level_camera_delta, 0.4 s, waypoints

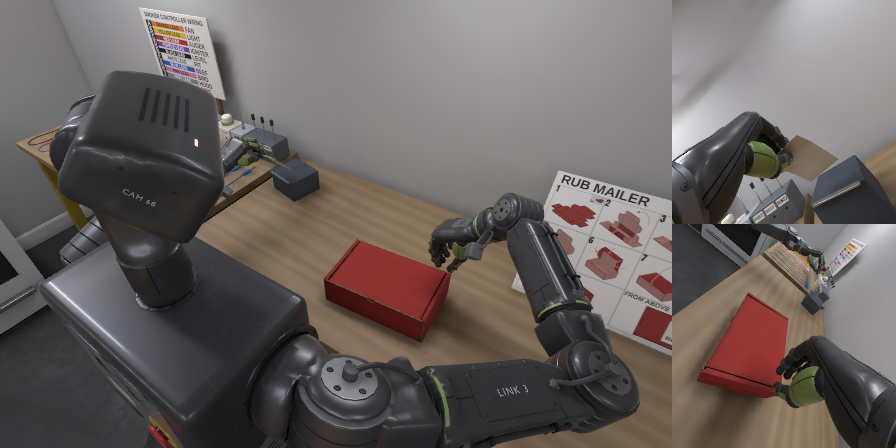R 201 645 629, -1 100 6, -71 -5 70, 11, tips 15 34 124, 21 60 125, 4 60 125, -13 60 121, -28 62 109. L -264 616 1090, 54 50 68, -39 86 -33, 0, tips 16 -43 123, 21 -54 125, 3 -52 125, -12 -46 121, -28 -51 110. Base. Camera 797, -4 64 77, 100 6 0

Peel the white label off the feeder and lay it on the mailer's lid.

R500500500500500500499t500500500i500500501m500500501r500500500l500500500 L500499499500500500500t502480491i499512494m502507496r500500500l500500500 B500500500
